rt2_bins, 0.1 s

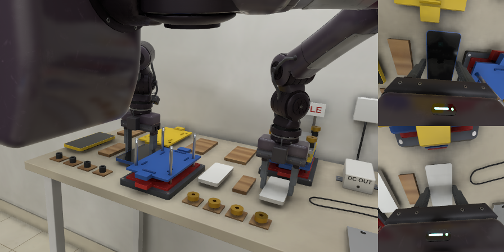R 494 -274 23, 0 0 -100, 0 -100 0, 55. L 493 135 24, 0 0 -100, 0 -100 0, 77. Base. Camera -201 -371 354, 86 43 -28, 46 -89 6

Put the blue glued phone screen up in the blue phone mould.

0 128 128 128 128 128 128 150 128 128 127 128 128 128 176 128 128 128
